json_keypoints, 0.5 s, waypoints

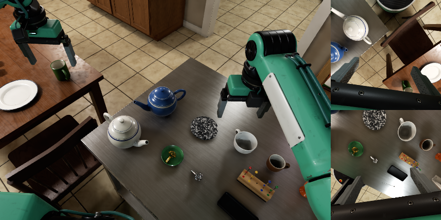R 414 -572 337, -1 0 -100, 4 -100 0, 100. L 541 -28 383, 0 0 -100, 0 100 0, 110. Camera 44 -376 811, 61 1 -79, 5 -100 2
{"right": {"points": [415.1, -571.3, 457.2, 411.6, -511.9, 337.0, 416.9, -631.6, 337.4]}, "left": {"points": [541.2, -27.7, 503.2, 540.8, 37.5, 383.3, 540.9, -92.5, 383.1]}}

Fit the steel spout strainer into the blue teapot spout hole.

{"right": {"points": [381.6, -525.8, 324.6, 350.3, -484.3, 204.4, 394.1, -579.5, 205.9]}, "left": {"points": [540.6, -27.5, 503.4, 540.4, 37.6, 383.4, 540.5, -92.4, 383.3]}}
